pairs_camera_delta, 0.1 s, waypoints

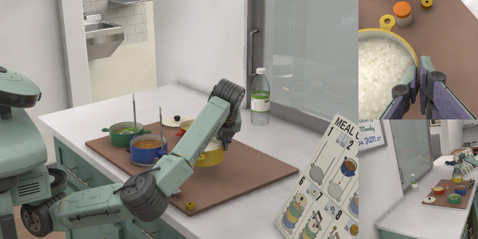R 133 70 1671, 0 56 83, 100 -6 4, 2. Base. Camera 1819, -3 -93 -36

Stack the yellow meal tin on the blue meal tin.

position x=-28 y=-57 z=+47 rotation rx=+0.2 ry=-0.8 rz=+0.5 grip=-2 | base forward=+0 left=+0 turn_left=+0.0
